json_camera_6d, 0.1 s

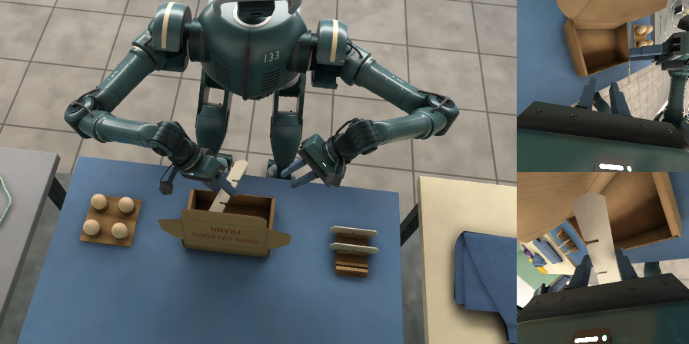R -84 43 1166, 54 55 64, -72 -10 69, 44. L 78 14 1141, -69 43 58, -66 -70 -27, 26. Base. Camera 1189, 4 -47 -88
{"right": {"position": [-0.084, 0.043, 1.166], "rotation": [-0.442, 0.830, -0.340, -0.719, -0.101, 0.688], "gripper": 0.044}, "left": {"position": [0.078, 0.014, 1.141], "rotation": [-0.297, 0.569, -0.767, -0.658, -0.704, -0.267], "gripper": 0.026}, "base": [0.000, 0.000, 0.000]}

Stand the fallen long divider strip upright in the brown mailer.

{"right": {"position": [-0.087, 0.040, 1.164], "rotation": [-0.308, 0.865, -0.396, -0.741, 0.044, 0.670], "gripper": 0.042}, "left": {"position": [0.046, -0.002, 1.145], "rotation": [-0.165, 0.639, -0.751, -0.687, -0.621, -0.378], "gripper": 0.026}, "base": [0.000, 0.000, 0.000]}
